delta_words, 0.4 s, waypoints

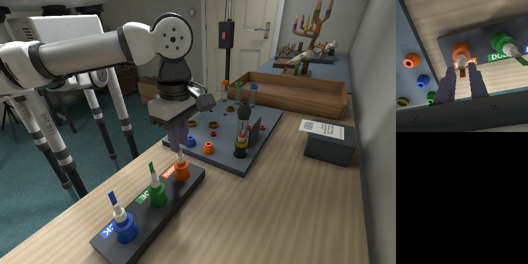R -54 254 354, -4 100 3, -55 0 -83, 21. Camera 387, -2 54 84, 100 4 0

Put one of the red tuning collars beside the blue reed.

R right 2 up 22 away 5 open 12
